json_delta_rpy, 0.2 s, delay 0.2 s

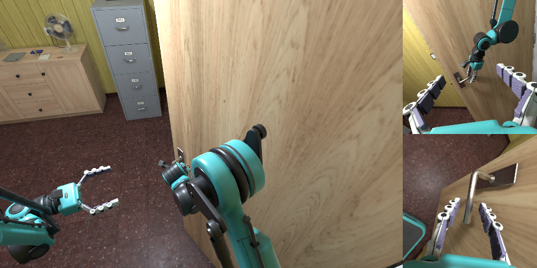R 614 -47 1020, 56 -15 -82, 44 -78 44, 48. L 492 193 1202, 26 -96 -7, -96 -24 -14, 116. Camera 55 -15 1815, 70 -14 -70, -20 -98 0

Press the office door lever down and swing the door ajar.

{"right": {"position": {"x": -11.3, "y": 3.2, "z": 16.8}, "rotation": {"roll": 0.0, "pitch": 0.3, "yaw": 0.0}}, "left": {"position": {"x": 0.1, "y": 0.0, "z": 0.0}}}
